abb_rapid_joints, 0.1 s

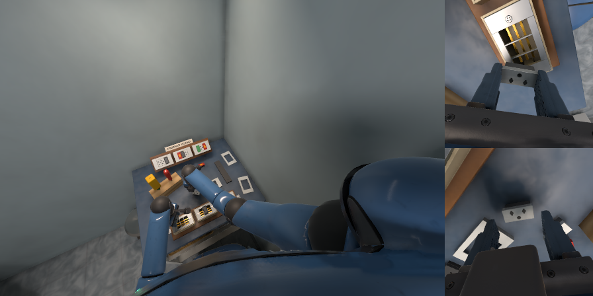R joints -30 25 57 0 -82 -124, 509 32 57, 0 0 -100, 43 90 0, 62. L joints -12 -11 110 0 -98 78, 362 158 100, 1 0 -100, -91 40 0, 46. Torso joints 831. Base. Camera 103 -22 932, 60 -18 -78, -28 -96 0
T_ROB_R: MoveAbsJ [-30.0,24.9,56.9,0.0,-81.8,-124.4], vmax, fine, tool0;
T_ROB_R: g_MoveTo 61.7;
T_ROB_L: MoveAbsJ [-11.6,-11.1,109.8,-0.1,-98.4,77.8], vmax, fine, tool0;
T_ROB_L: g_MoveTo 45.7;
Set_torso [831.3];
Set_base [0.0,0.0,0.0];

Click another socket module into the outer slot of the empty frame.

T_ROB_R: MoveAbsJ [-29.9,24.9,56.8,0.0,-81.8,-124.4], vmax, fine, tool0;
T_ROB_L: MoveAbsJ [-12.3,-11.7,110.1,-0.2,-98.6,94.5], vmax, fine, tool0;
T_ROB_L: g_MoveTo 36.7;
Set_base [0.0,-0.1,0.0];
